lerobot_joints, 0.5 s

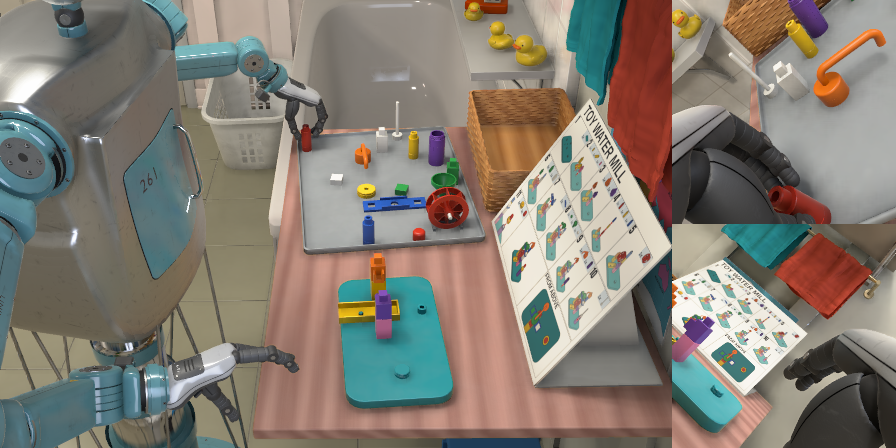R joints 46 74 -118 131 -79 -59 125, 310 -206 99, 60 30 -74, 66 34 67, 96, tips 15 -12 123, 21 106 124, 4 106 125. L joints -47 32 49 110 51 -51 4, 207 590 51, 0 0 -100, -89 -46 0, 24, tips 15 -28 125, 21 -67 125, 4 -66 125. Torso joints 396. Base. Camera 578 -925 930, -16 79 -59, 98 18 -4
{"right_j1.pos": 46.3, "right_j2.pos": 73.8, "right_j3.pos": -117.6, "right_j4.pos": 130.8, "right_j5.pos": -79.3, "right_j6.pos": -58.8, "right_j7.pos": 124.5, "right_grip.pos": 100, "right_thumb_x.pos": 15.0, "right_thumb_y.pos": -12.0, "right_thumb_z.pos": 123.1, "right_index_x.pos": 21.2, "right_index_y.pos": 105.7, "right_index_z.pos": 124.2, "right_middle_x.pos": 4.0, "right_middle_y.pos": 106.4, "right_middle_z.pos": 125.3, "left_j1.pos": -46.8, "left_j2.pos": 31.8, "left_j3.pos": 49.3, "left_j4.pos": 110.4, "left_j5.pos": 51.5, "left_j6.pos": -50.6, "left_j7.pos": 3.6, "left_grip.pos": 25, "left_thumb_x.pos": 15.0, "left_thumb_y.pos": -27.6, "left_thumb_z.pos": 124.6, "left_index_x.pos": 20.8, "left_index_y.pos": -66.7, "left_index_z.pos": 125.2, "left_middle_x.pos": 4.2, "left_middle_y.pos": -65.8, "left_middle_z.pos": 125.4, "t1.pos": 396.3, "forward.pos": 0.0, "left.pos": 0.0, "turn_left.pos": 0.0}

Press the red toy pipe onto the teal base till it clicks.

{"right_j1.pos": 46.3, "right_j2.pos": 73.8, "right_j3.pos": -117.6, "right_j4.pos": 130.8, "right_j5.pos": -79.3, "right_j6.pos": -58.8, "right_j7.pos": 124.5, "right_grip.pos": 100, "right_thumb_x.pos": 15.0, "right_thumb_y.pos": -12.0, "right_thumb_z.pos": 123.1, "right_index_x.pos": 21.2, "right_index_y.pos": 105.6, "right_index_z.pos": 124.3, "right_middle_x.pos": 4.0, "right_middle_y.pos": 106.3, "right_middle_z.pos": 125.3, "left_j1.pos": -46.9, "left_j2.pos": 31.8, "left_j3.pos": 49.3, "left_j4.pos": 110.5, "left_j5.pos": 51.5, "left_j6.pos": -50.6, "left_j7.pos": 3.6, "left_grip.pos": 3, "left_thumb_x.pos": 15.2, "left_thumb_y.pos": -36.3, "left_thumb_z.pos": 123.0, "left_index_x.pos": 20.8, "left_index_y.pos": -59.6, "left_index_z.pos": 125.3, "left_middle_x.pos": 4.2, "left_middle_y.pos": -60.6, "left_middle_z.pos": 125.5, "t1.pos": 396.3, "forward.pos": 0.1, "left.pos": 0.0, "turn_left.pos": 0.0}
